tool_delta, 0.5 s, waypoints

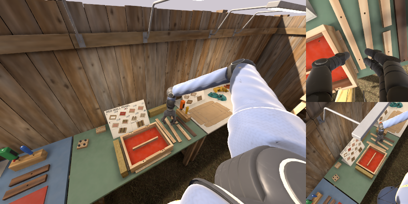R 154 791 699, 0 100 -1, 100 0 6, 40, tips 0 -32 177, 15 31 178, -15 31 179. Base. Camera 933, 0 60 80, 100 0 0

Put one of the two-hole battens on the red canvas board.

R535558536499501468499t500500500i500500500m500500500 B500500501
